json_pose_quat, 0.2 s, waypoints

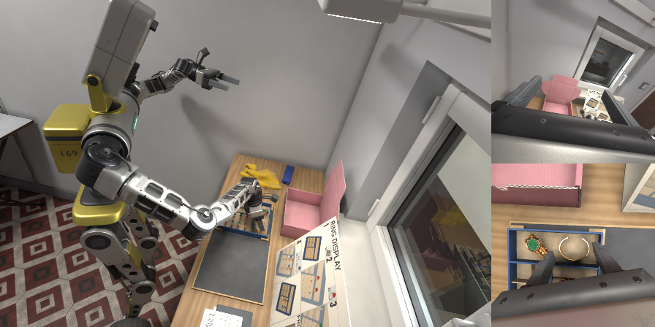R 571 -130 58, 35 -4 -93, -12 -99 0, 68. L 449 148 530, 85 -52 -7, -51 -85 14, 110. Base. Camera 253 -822 903, 24 77 -60, 97 -21 12
{"right": {"position": [0.571, -0.130, 0.058], "rotation": [0.012, 0.982, -0.057, 0.180], "gripper": 0.068}, "left": {"position": [0.449, 0.148, 0.530], "rotation": [0.230, 0.716, -0.151, 0.642], "gripper": 0.110}, "base": [0.000, 0.000, 0.000]}

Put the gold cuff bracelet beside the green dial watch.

{"right": {"position": [0.555, -0.124, 0.100], "rotation": [0.012, 0.982, -0.058, 0.178]}, "left": {"position": [0.448, 0.148, 0.530]}}
